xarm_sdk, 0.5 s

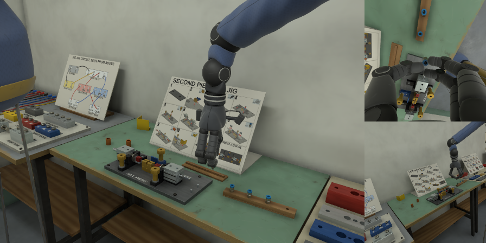R 476 -476 111, -2 0 -100, -99 10 2, 3, tips 0 -15 158, 15 14 160, -15 7 158. Base. Camera -317 -604 521, 91 25 -34, 27 -96 2
arm.set_servo_cartesian([476.1, -475.9, 111.1, 178.7, -0.1, -95.8])
arm.set_gripper_position(15)
arm.move_thumb(0.0, -14.6, 158.2)
arm.move_index(15.2, 14.1, 160.3)
arm.move_middle(-15.2, 7.1, 158.0)
base.move(0.0, 0.0, 0.0)

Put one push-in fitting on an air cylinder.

arm.set_servo_cartesian([493.9, -366.2, 100.8, 178.0, 0.3, -115.1])
arm.set_gripper_position(0)
arm.move_thumb(0.0, -11.5, 155.8)
arm.move_index(15.2, 9.9, 158.1)
arm.move_middle(-15.2, 7.0, 158.1)
